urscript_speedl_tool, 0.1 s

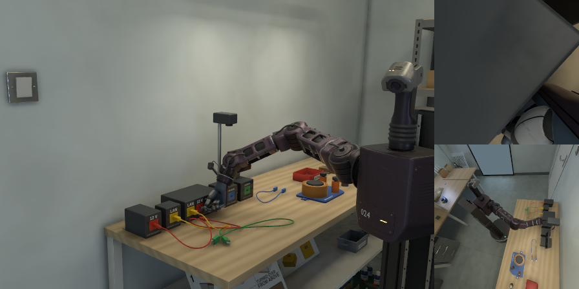R -44 533 1484, -68 37 -63, 24 93 29, 0, tips 13 49 99, 20 40 104, 4 34 100, -8 34 53, -18 33 48. Base. Camera 574, 0 20 98, 100 -1 0

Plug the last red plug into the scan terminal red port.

speedl(in_tool([-0.003, -0.001, -0.006, 0.00, 0.00, 0.00]), a=5)
rq_move(255)
set_thumb([-0.013, -0.069, 0.040])
set_index([0.015, 0.035, 0.019])
set_middle([0.006, 0.037, 0.016])
set_ring([0.000, 0.000, 0.000])
set_little([0.000, 0.000, 0.000])
set_base([0.000, 0.000, 0.00])
